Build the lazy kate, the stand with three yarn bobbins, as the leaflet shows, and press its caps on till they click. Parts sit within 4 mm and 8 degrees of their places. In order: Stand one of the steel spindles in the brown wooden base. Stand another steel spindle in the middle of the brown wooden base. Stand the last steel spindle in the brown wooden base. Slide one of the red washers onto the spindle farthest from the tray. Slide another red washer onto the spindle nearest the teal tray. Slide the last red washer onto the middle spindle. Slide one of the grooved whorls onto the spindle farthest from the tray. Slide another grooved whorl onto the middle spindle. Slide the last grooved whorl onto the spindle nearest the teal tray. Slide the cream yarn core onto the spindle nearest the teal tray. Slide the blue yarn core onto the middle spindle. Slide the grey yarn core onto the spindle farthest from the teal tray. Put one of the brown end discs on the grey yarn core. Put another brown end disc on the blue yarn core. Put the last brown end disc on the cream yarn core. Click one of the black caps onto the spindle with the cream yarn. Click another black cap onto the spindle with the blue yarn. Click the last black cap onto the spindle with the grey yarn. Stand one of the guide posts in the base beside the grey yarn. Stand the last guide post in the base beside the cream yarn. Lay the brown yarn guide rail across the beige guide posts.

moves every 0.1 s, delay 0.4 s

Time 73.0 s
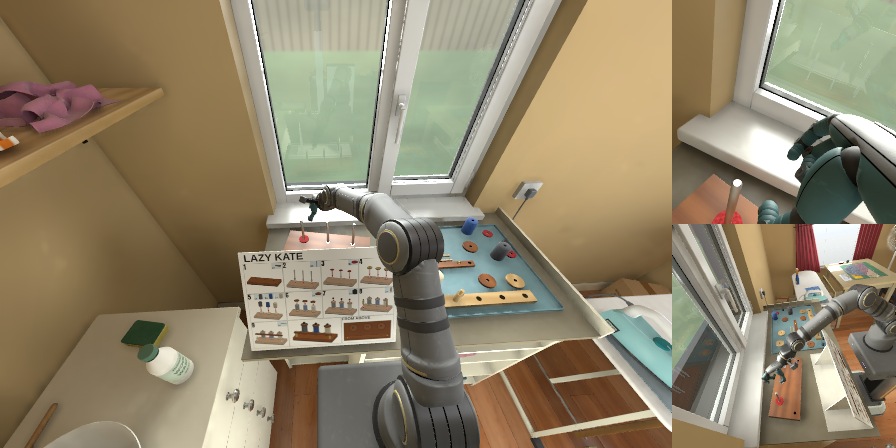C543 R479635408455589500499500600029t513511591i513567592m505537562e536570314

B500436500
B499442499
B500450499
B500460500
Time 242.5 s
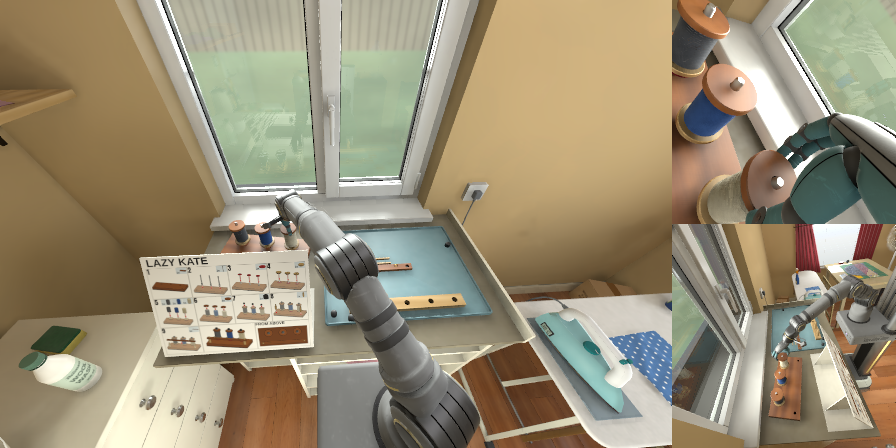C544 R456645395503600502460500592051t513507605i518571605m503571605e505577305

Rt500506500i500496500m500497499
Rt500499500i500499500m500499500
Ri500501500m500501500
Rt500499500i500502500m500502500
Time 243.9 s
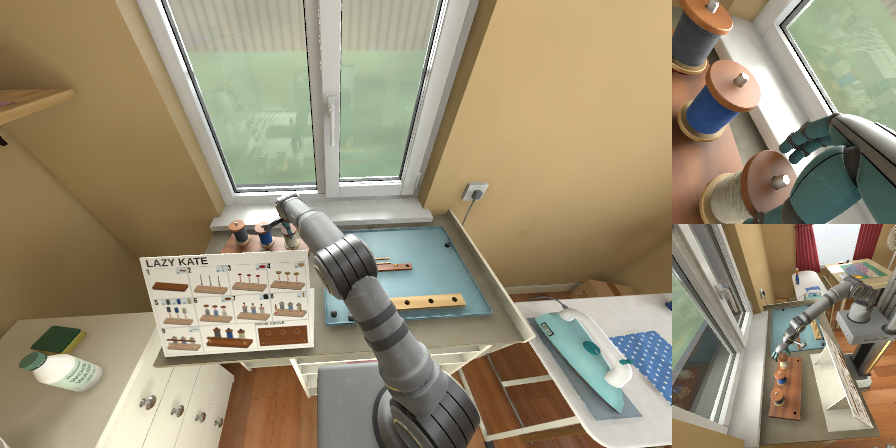C544 R456646395503600501460500592065t512500605i518578605m503578605e504577306

R504456500
R511447500t500502500i500496500m500497500
R529457501500501500500t500508500i500490500m500492500
R549475502500502500500t500512500i500487500m500488500
R564495503500503500500t500511500i500487500m500488500
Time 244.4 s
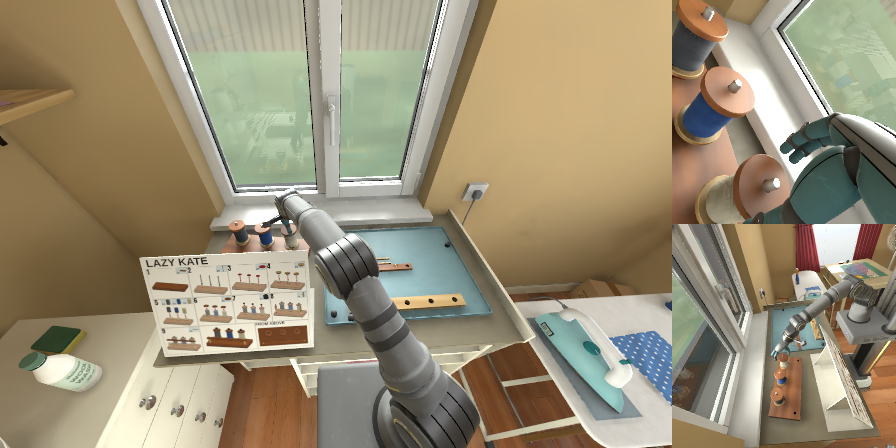C544 R456641395503600501460500592065t512500605i517578605m503578605e505577305

R570507503500504501500t500511500i500495500m500489500e527478492
R572514503500504501500t500503500i500495500m500495500
R573516503499504500500t500503500i500497500m500496500
R573517502499504500500t500503500
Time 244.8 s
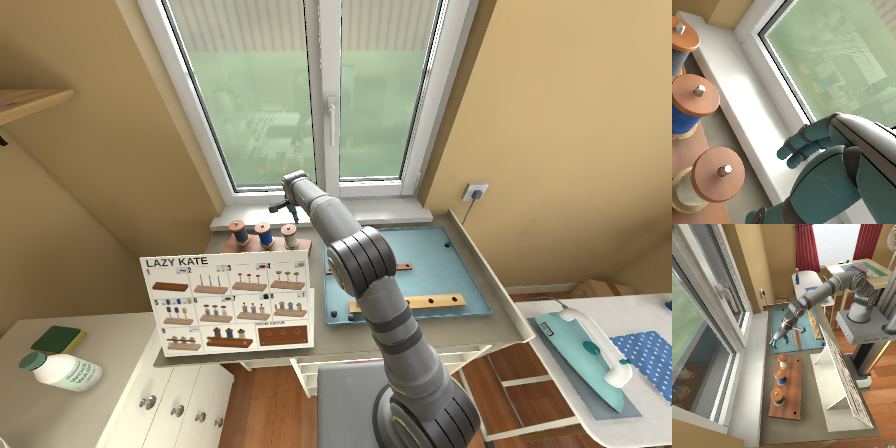C545 R465630391503600502461500592048t512508605i517568605m503570605e510571298

R572516502499504500500t500502500i500499500
R572516502t501507499i500497500m500497500
R572516503500503500500t500501500i501500500m500499500
R572516503500504500500t500501500m501500500
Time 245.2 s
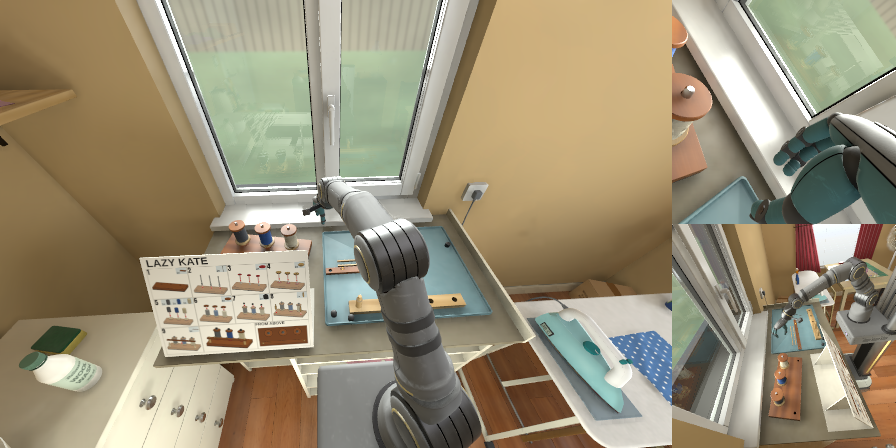C544 R489633397503600502465499594035t513515605i517562605m503562605e520563301

R572517503500504501500i500501500m500501500
R572517503500504501500
R572516503500503501500
R572516503500503500500
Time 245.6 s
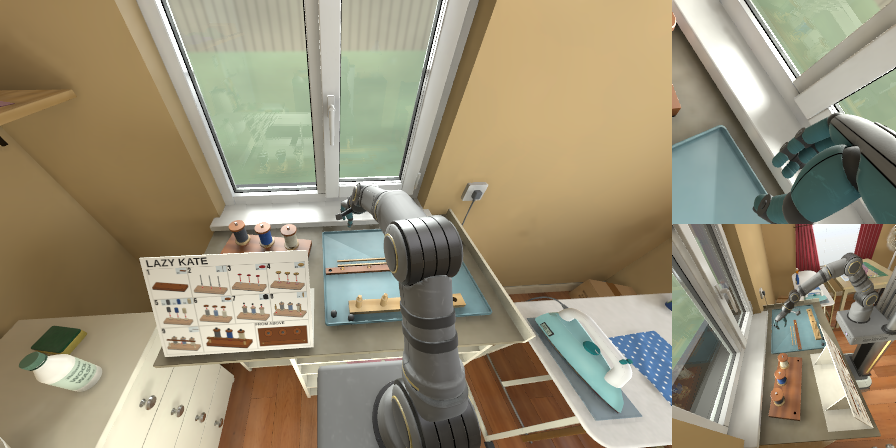C544 R513639398502600501469500595028t513519604i518560605m503559605e530561301

R571516502499503500500
R571516502499504500500
R571516502500504500500
R572517503500504501500
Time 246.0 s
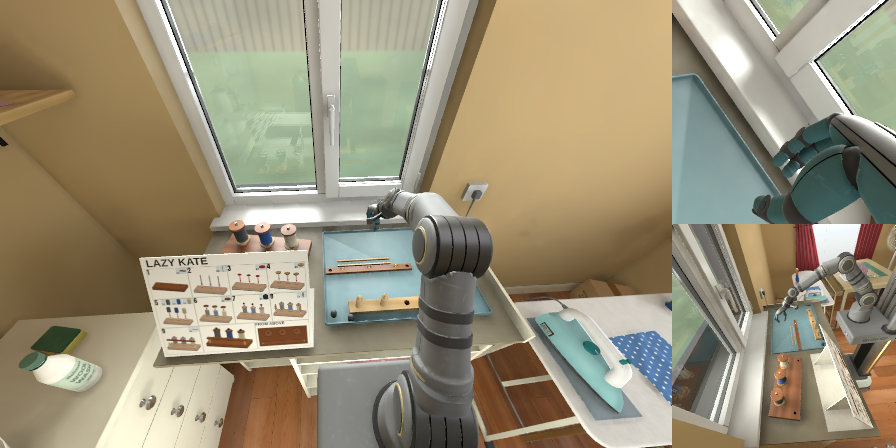C544 R536644399501600501473499596030t513518605i518561605m503560605e541562303

R572517503500504501500
R572517503
R571516502500504500500
R571516502
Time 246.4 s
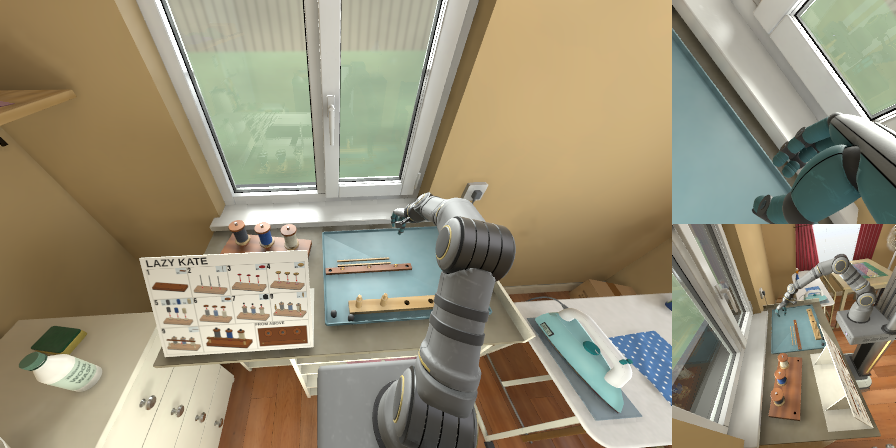C544 R560650400501600500477500597030t513518605i518561605m503560605e553566306

R571516502501504500500
R571516503501504500500
R567517503500504500500
R554519502500503500500
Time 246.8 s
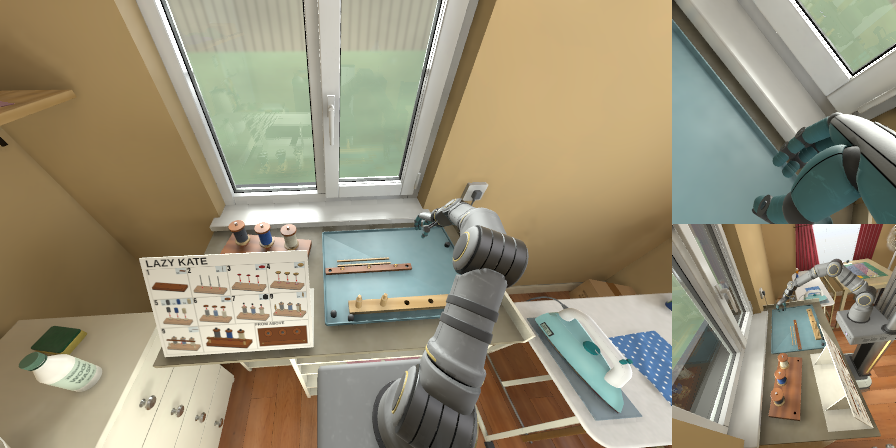C544 R584655401500600500481500598030t513518605i518561605m503560605e564575309

R539520501
R522514501
hold
hold
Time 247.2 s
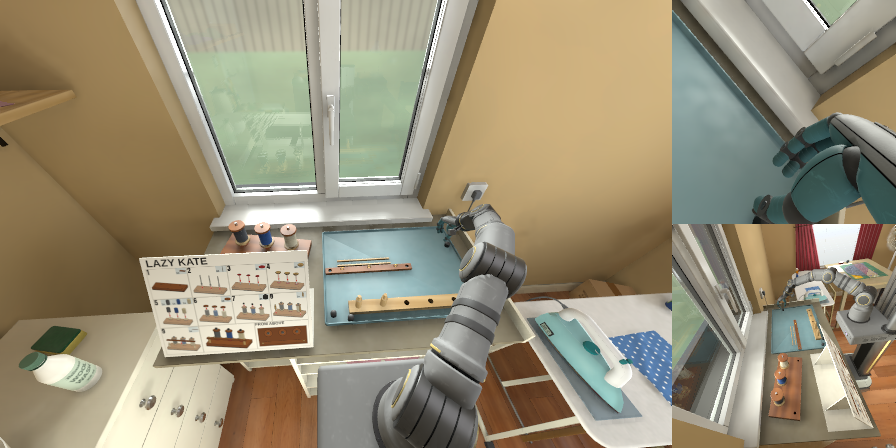C544 R607661402500600500485500599030t513518605i518561605m503560605e573590312

R500500500
hold
hold
hold
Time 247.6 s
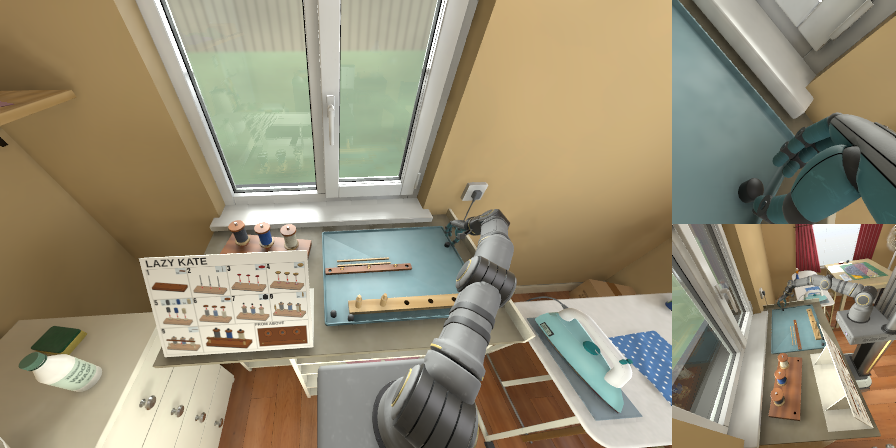C544 R614665402500600500486500599030t513518605i518561605m503560605e577603314

hold
hold
R499500500
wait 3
R499508500
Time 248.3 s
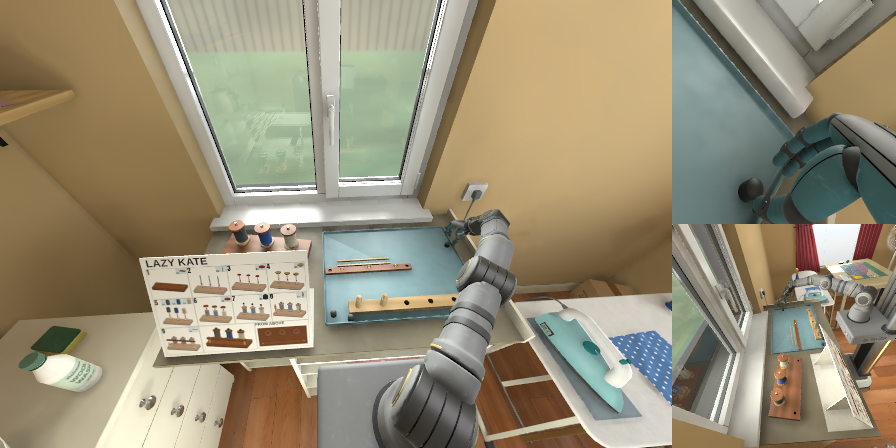C544 R614665402500600500486500599030t513518605i518561605m503560605e577603314

R499515500
R499523500
R500523500
R500518500
hold
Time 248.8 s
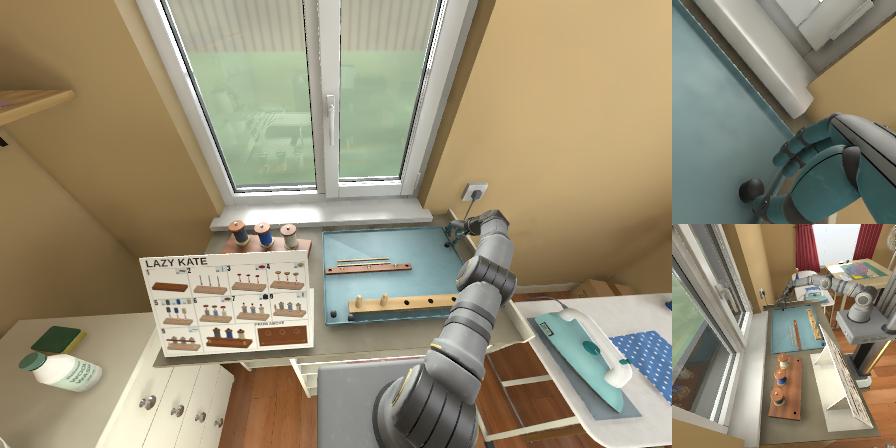C544 R614666402500600500486500599030t513518605i518561605m503560605e577602314

hold
Rt500503500i500498500m500497500
Rt500505500i500496500m500495500
Rt500505500i500496500m500495500
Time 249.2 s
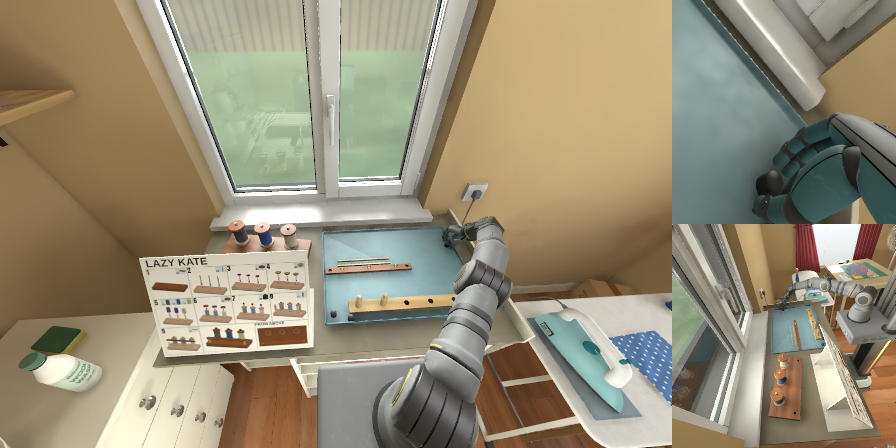C544 R614673402500600500486500599030t513518605i518561605m503560605e578607314

Rt500505500i500496500m500495500
Rt500505500i500496500m500495500
Ri500496500m500495500
Rt500505500i500496500m500495500
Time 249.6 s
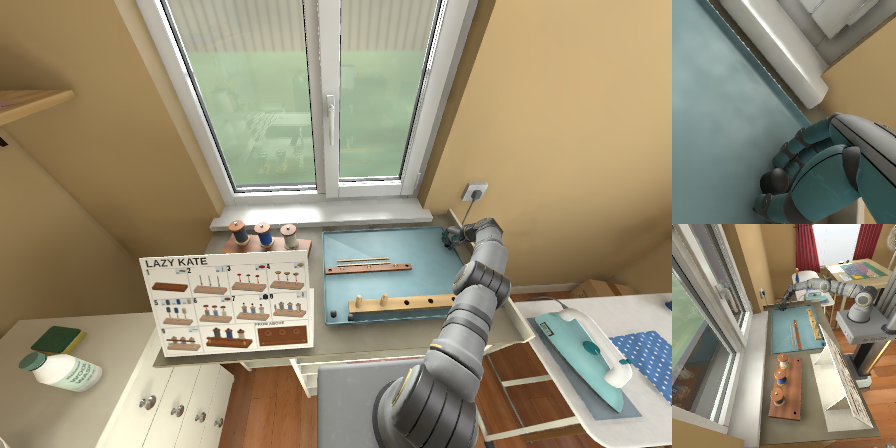C544 R614674402500600500486500599026t513520605i518559605m503558605e578608314

Rt500500499i500495500m500500499
Rt500505499i500498500m500498499
Rt501511496i500495498m501496498
Rt501516495i500493497m501495498
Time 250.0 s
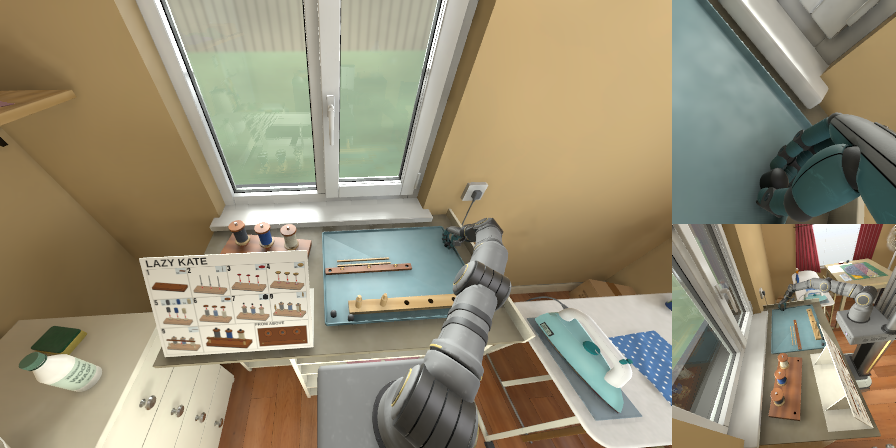C544 R614674402500600500486500599016t513525605i517555605m503553606e578608314

Rt501512496i500494497
hold
Rt500511497i499494498
hold
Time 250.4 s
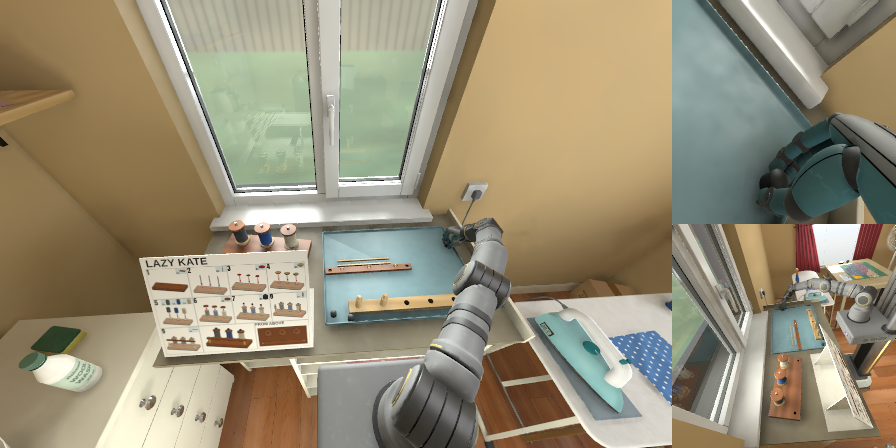C544 R614674402500600500486500599014t513526605i518553606m503552605e578607314

hold
R498488500
R493477500
R475471499500498500500
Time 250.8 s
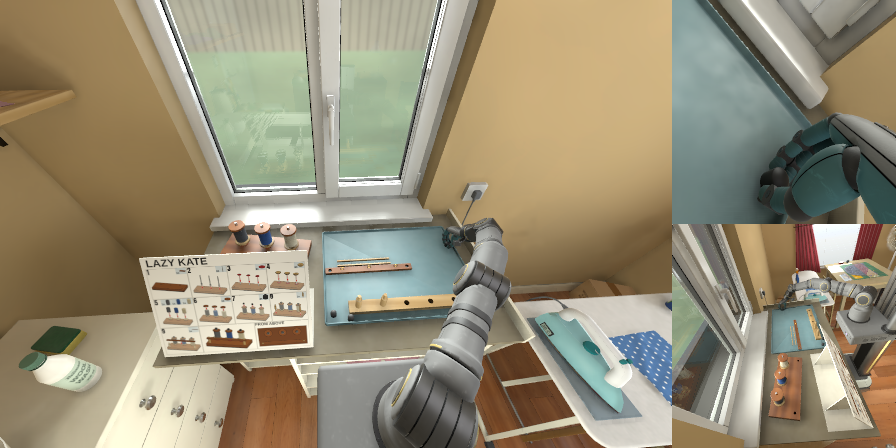C544 R614674402500600500486500599013t514527604i518553605m504552605e578608314

R454475498500495500500
R437479497500492500500
R430482497500491500500t500513496i500492498m500495498e474450494
R428482497499491500500t500514496m500494498e472458494
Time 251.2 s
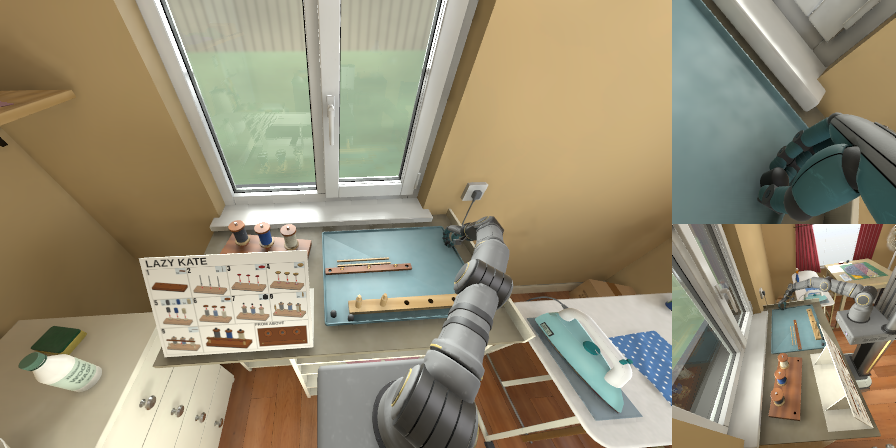C544 R613671402500600500486500599013t513527604i518553605m504552605e577604314

R429483496499491500500t501516495i500490497e472464494
R429483496499491500500m500493498
R429483496499491501500
R429483497500491501500
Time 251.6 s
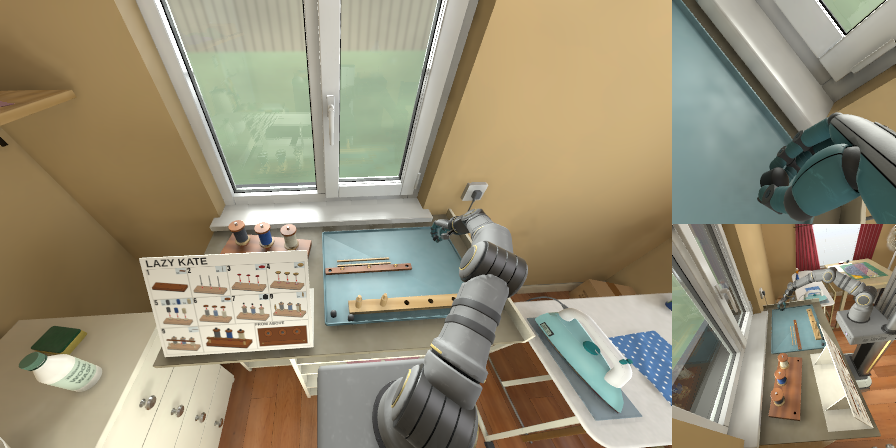C544 R596664402500600501479499598013t513527604i518553605m504552605e572587312

R429483497500492501500
R429483497500492500500
R429483497499491500500
R429483497499491500500
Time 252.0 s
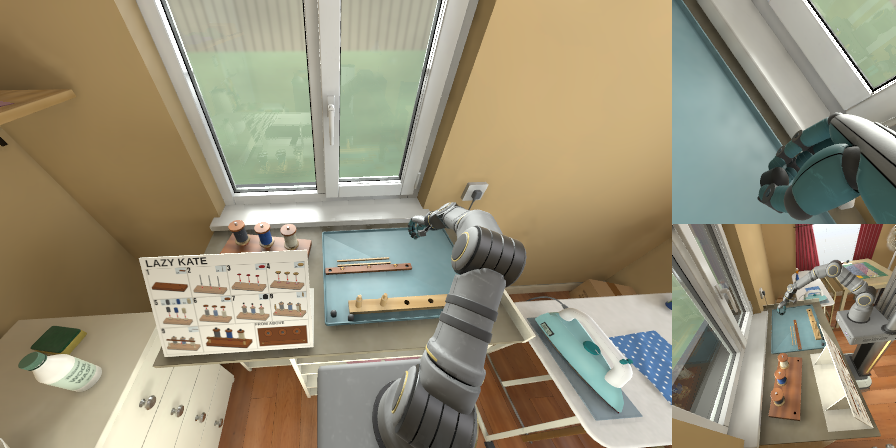C545 R572659396500600500469500595012t513527604i518553605m503552606e562577305

R429483497500491500500t500513496i499492498m501494498
R429483497500491500500t500511497i499493498m501495498
R429482498500491501500t500510497i499494498
R429483497500491501500
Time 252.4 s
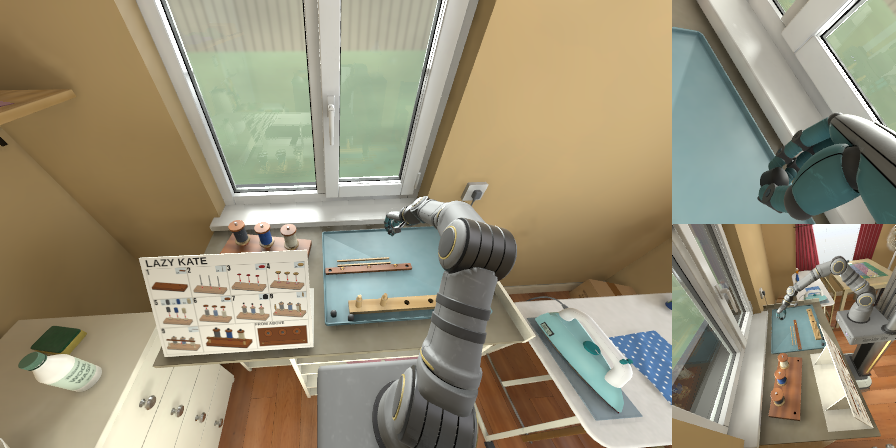C545 R548654395500600500460500592012t514527604i519553605m503551606e553570303

R430483497500492501500
R430483497500492500500
R430483497500492500500
R429483497500491500500
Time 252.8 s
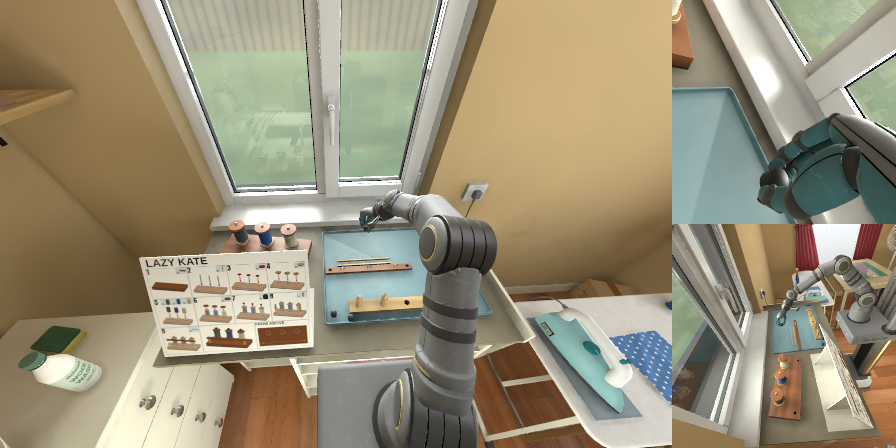C545 R525648394500600500451500587013t513527605i518553605m503552606e544567302

R430483497500491500500
R429483497500491500500
R430482497500492501500
R430483497500492501500
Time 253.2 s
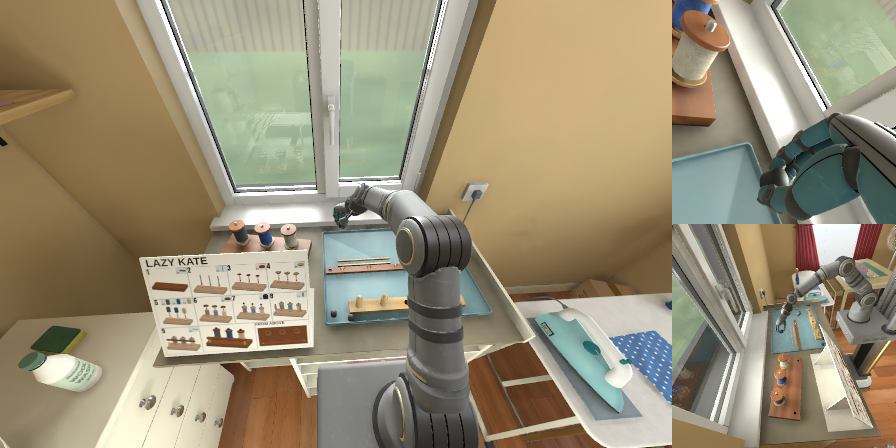C545 R501643393500600500443500582013t513527605i518553605m504552606e535566302

R434485497500492501500
R445492498501493500500
R460500498501495500500
R478504499
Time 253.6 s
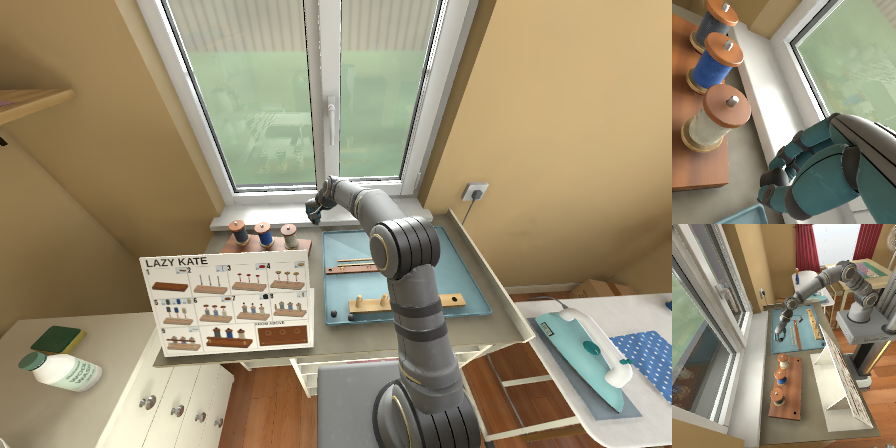C545 R477637392500600500435500576013t513527605i518553605m504552606e525569304

hold
hold
R500500500m500495497
hold
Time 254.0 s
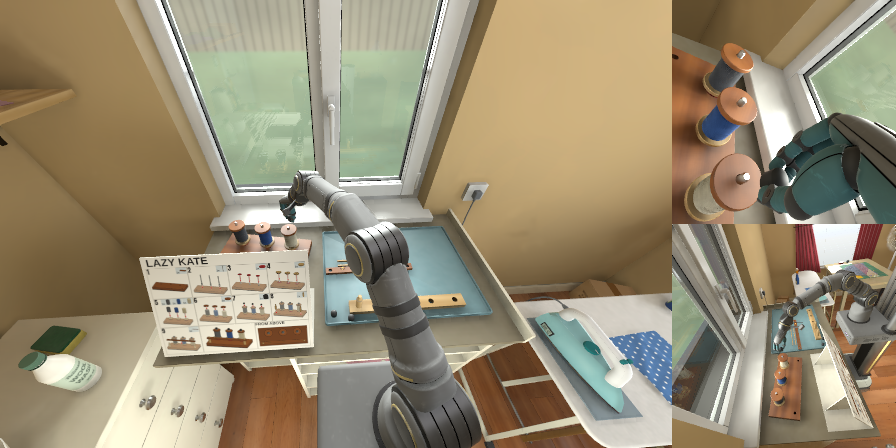C545 R458634391500600500429500570013t513527605i518553605m504552606e516576306

hold
R501501500
R502503500
R502505500
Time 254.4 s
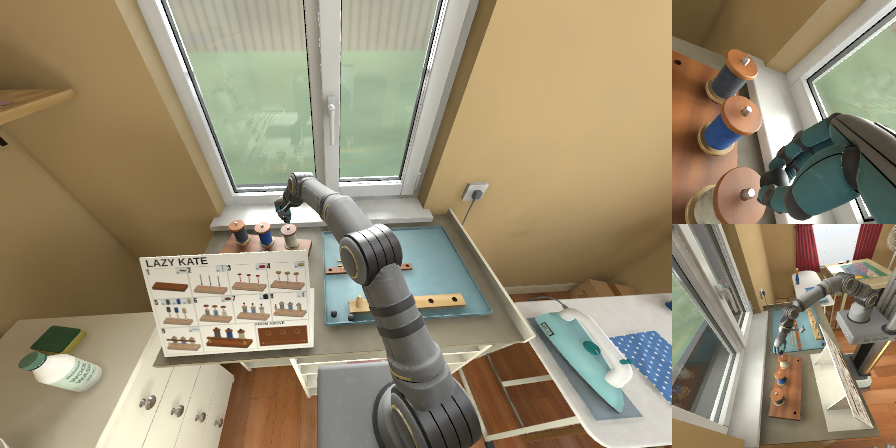C545 R455635390500600500428500570013t513527605i518553605m503551606e515577307

R502506500
R501506500501500499500
R501507500
R501507500
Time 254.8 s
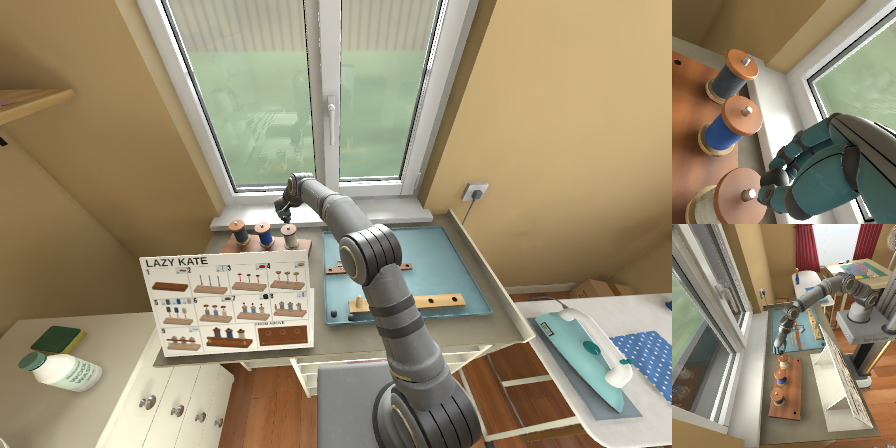C545 R455635390500600500428500570013t513527605i518553605m503551605e515577307

R501507500
R501507500
R501507500
R501507500
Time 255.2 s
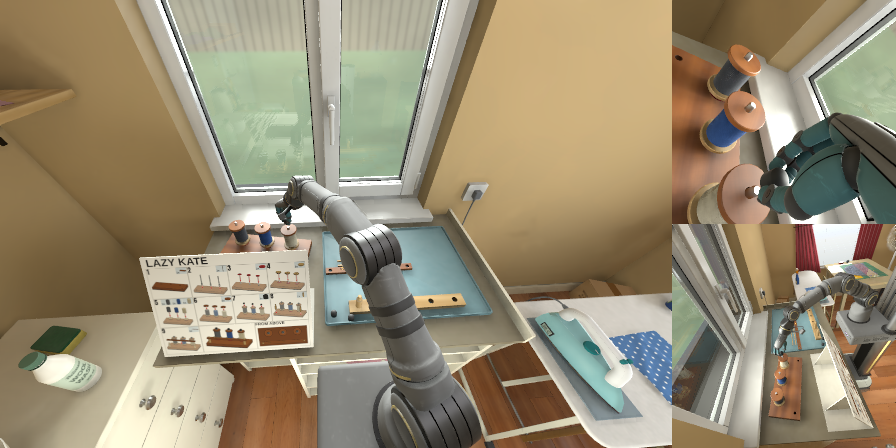C545 R455637390501600501428500570013t513527605i518553605m503551605e514578307

R501506500501500499500
R501506500
R501506500
R501507500
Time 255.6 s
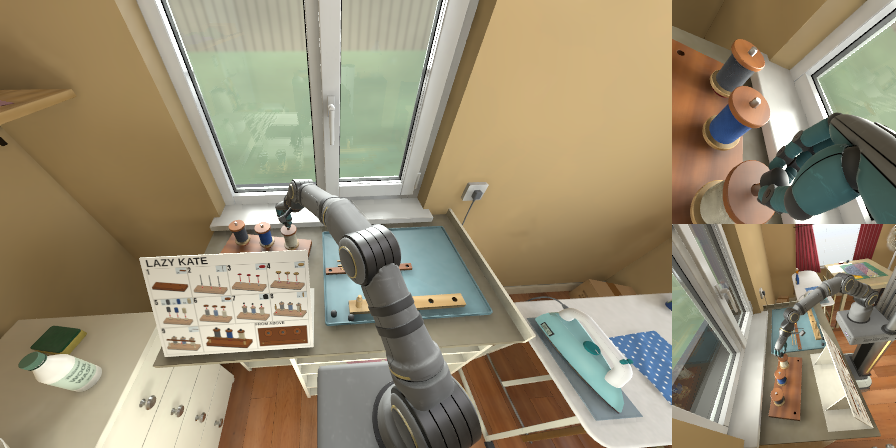C545 R455640390501600501428500570013t513527605i518553605m503551605e514578307

R501507500
R501507499
R501505500
R501503500500500499500t500512496
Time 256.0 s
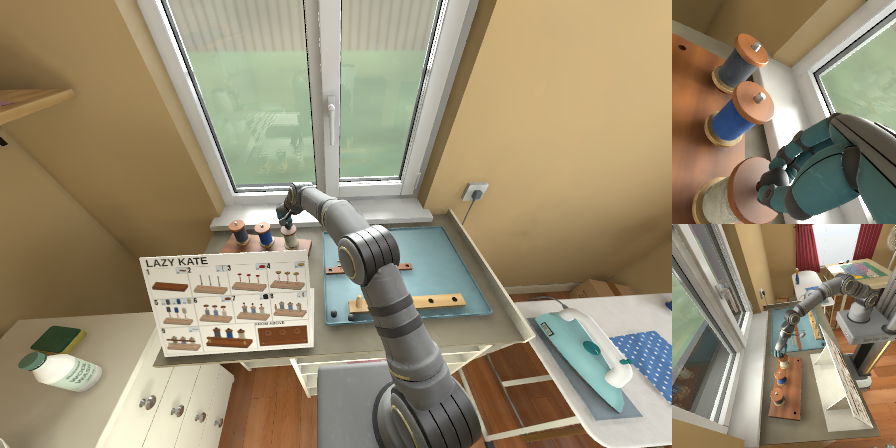C545 R455642391502600502428500570013t513527605i518553605m503551605e514579307

Rt500514496i499493498
Rt501515494i499492497m501494498
R501502500500500500500t501516494i499491497
hold
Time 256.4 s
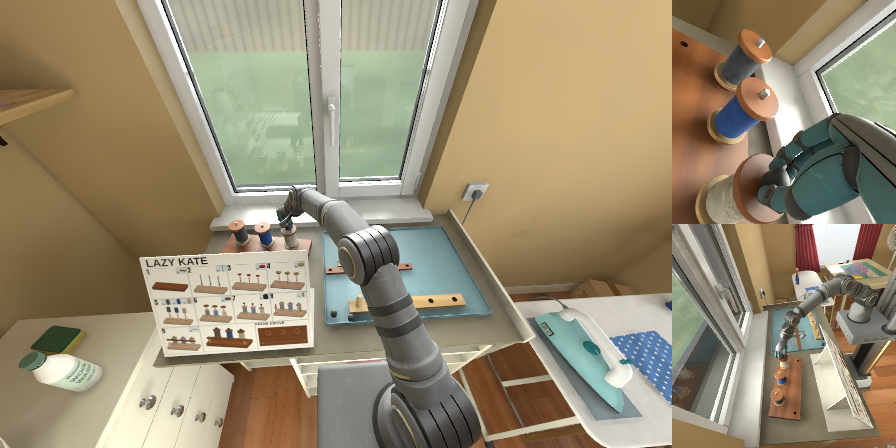C545 R455644390502600502428500570013t513527605i518552605m503551605e514579308

hold
hold
R501500500
hold
hold
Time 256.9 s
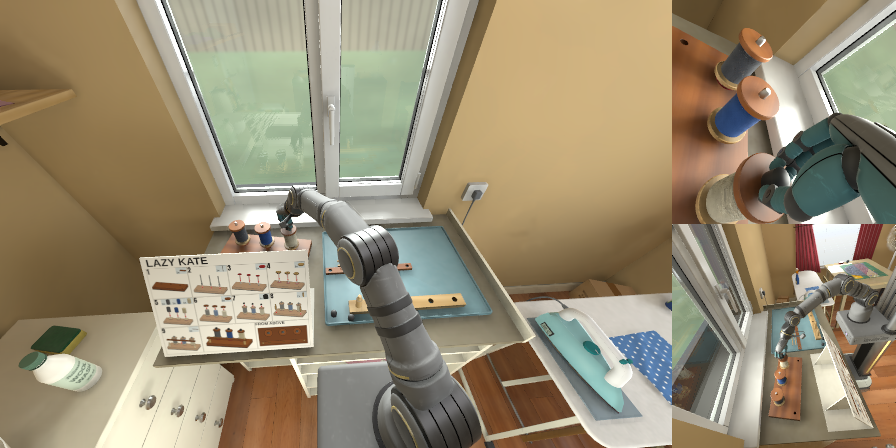C545 R455645391503600503428500570012t513527604i517552605m504552605e514579308

hold
R501499500
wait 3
Rt500512496i500493498m500495498
Rt500504499i500498499m500498499
R501500500t500499500i500501500m500501500
Rt500499500i500501500
Rt500498500i500502500m500502500
Rt500498500i500502500m500503500
Rt500495500i500506500m500507500
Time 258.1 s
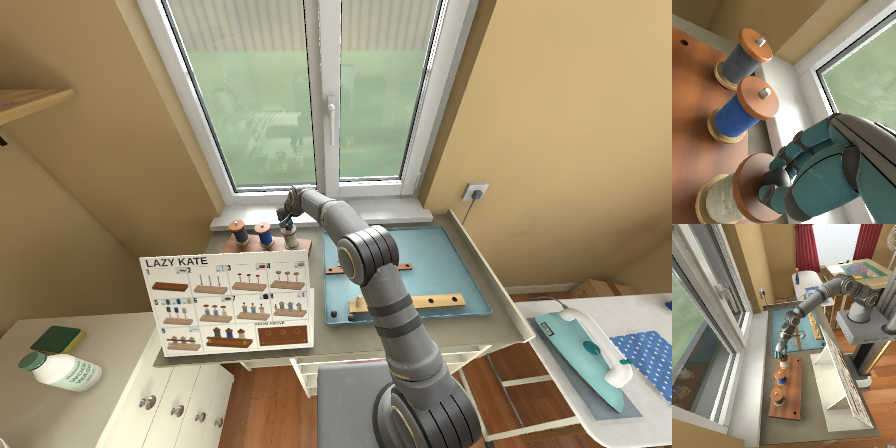C545 R456644390503600502428500570013t513527604i518553605m504552605e514579307

Rt500495500
Ri500503500m500504500
hold
hold
hold
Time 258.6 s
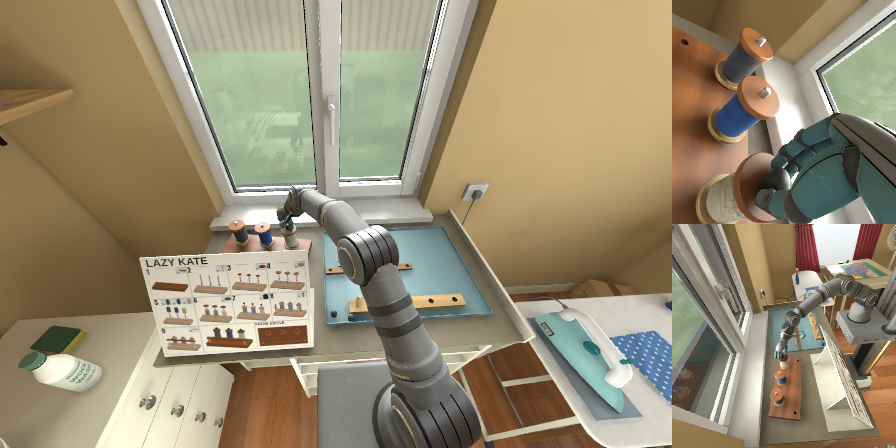C545 R456645390503600502428500570022t513522604i518557605m504557605e514579307

hold
hold
hold
R502499500
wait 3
R501490500
R501478500
R502461498
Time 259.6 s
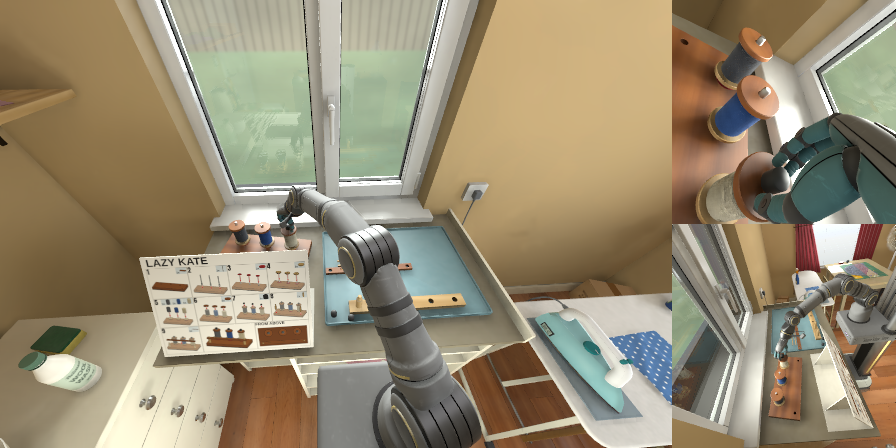C545 R456644390503600502428500570027t513520604i518559605m504560605e514579307

R504450495
R511453486498497501500
R520464477496493502500
R531481465494489503500
R539493456493486503500
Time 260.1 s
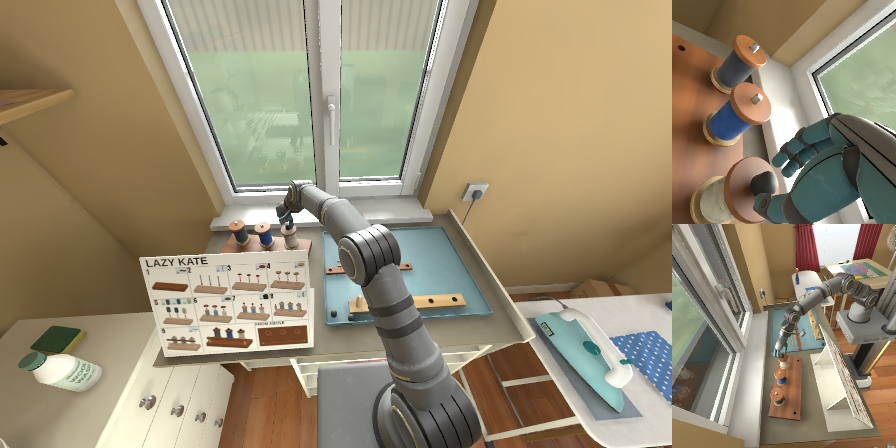C545 R456639390503600502428500570027t513520604i518559605m504560605e514577306

R543501449492484503500
R545504447491484503500
R545506446491484503500
R545506447491484504500
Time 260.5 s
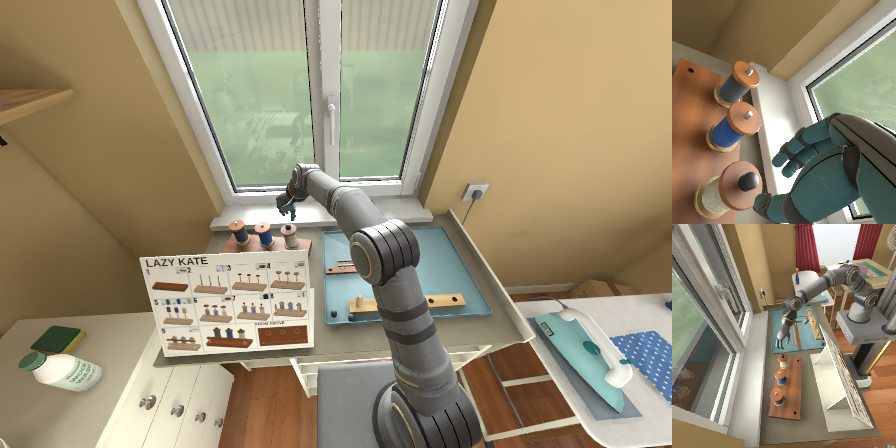C545 R461626384501600499424501565027t513520604i518559605m504560605e520569301

R545506446491484504500
R545506446491483504500
R545506446491483504500
R545507447491483503500
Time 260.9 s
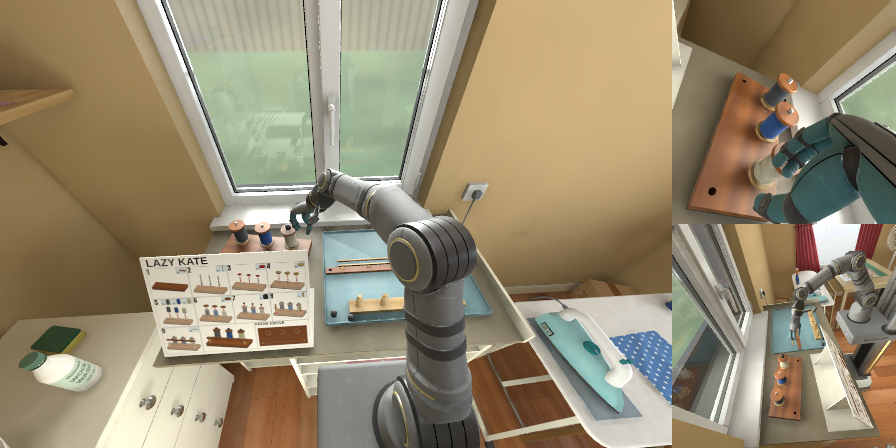C545 R475627367498600491414503551027t513520604i518559605m504560605e532559292

R544510448490483504500
R543514449490483504500
R540523453490483504500
R535533459491485503500
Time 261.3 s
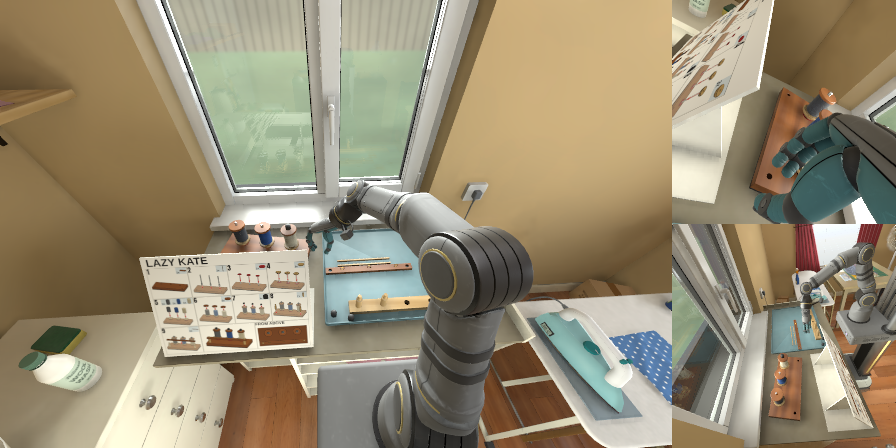C545 R490629349496598482406503533027t513520604i518559605m504560605e538554282

R527546468
R520557477
R512563486498498500500
R506563493
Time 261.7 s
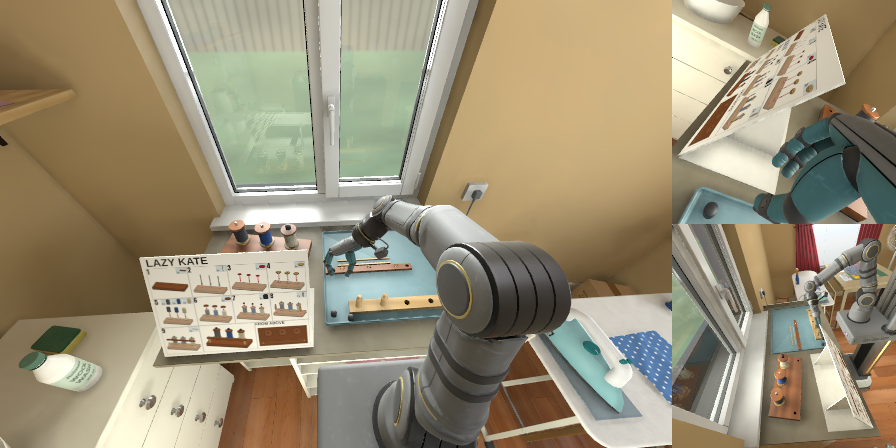C545 R504633332497596471401501515027t513520604i518559605m504560605e540552276

R503554497
R501542499
R501526500
hold
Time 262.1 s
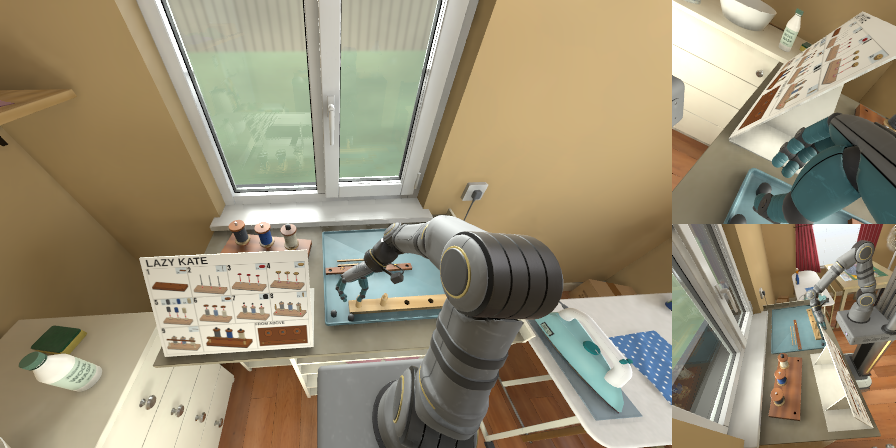C543 R510648327497594466400500507027t513520604i518559605m504560605e542553287

hold
R500500500
hold
hold
